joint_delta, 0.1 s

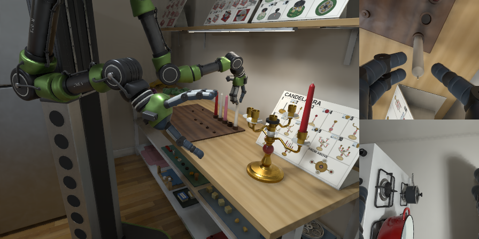R joints 10 -36 141 0 -63 0, 437 -285 342, 97 -18 -14, 14 -2 99, 126, tips 0 -75 146, 12 74 147, -12 74 147. L joints 30 12 93 -17 -68 -154, 513 510 183, 1 0 -100, 57 82 1, 30, tips 0 24 146, 12 -23 147, -12 -23 146. Torso joints 816. Base. Camera 504 -754 535, -23 90 -36, 97 25 0

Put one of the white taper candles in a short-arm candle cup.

Rt500500500i500500500m500500500 L501496474496530510490t500494500i500505500m500505500 B500500500
